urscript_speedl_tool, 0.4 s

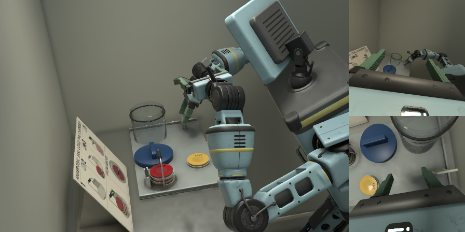R -55 975 1858, -46 89 -8, -16 0 99, 76. L 20 586 1361, -32 7 95, 94 -7 32, 110. Base. Camera 1098, -5 46 88, 100 10 0

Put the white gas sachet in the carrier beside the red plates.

speedl(in_tool([-0.032, 0.224, -0.006, -0.01, -0.01, -0.01]), a=5) # right
rq_move(79) # right
speedl(in_tool([0.000, 0.000, 0.000, 0.00, 0.00, 0.00]), a=5) # left
rq_move(0) # left
set_base([0.000, 0.000, 0.000])
